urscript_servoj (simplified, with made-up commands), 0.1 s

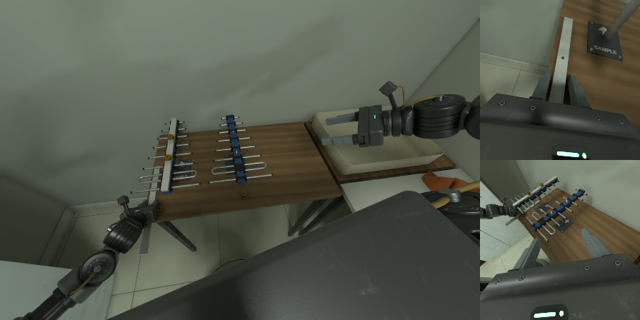R joints 39 116 -62 137 -5 16 -100, 374 -396 339, 60 60 -53, 71 -71 0, 80. L joints 14 41 -56 111 13 -50 -135, 518 218 17, 77 -16 -62, -21 -98 0, 36. Torso joints 796. Base. Head -21 53. Camera 120 -26 683, 57 -21 -80, -35 -94 0
right: servoj([0.6749, 2.0260, -1.0785, 2.3890, -0.0880, 0.2712, -1.7507])
right: rq_move(69)
left: servoj([0.2432, 0.7080, -0.9759, 1.9459, 0.2220, -0.8805, -2.3505])
left: rq_move(172)
set_torso([0.796])
set_base([0.000, 0.000, 0.0000])
set_head([-0.3578, 0.9211])

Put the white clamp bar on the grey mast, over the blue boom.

left: servoj([0.2411, 0.7029, -0.9770, 1.9462, 0.2368, -0.8878, -2.3594])
left: rq_move(255)
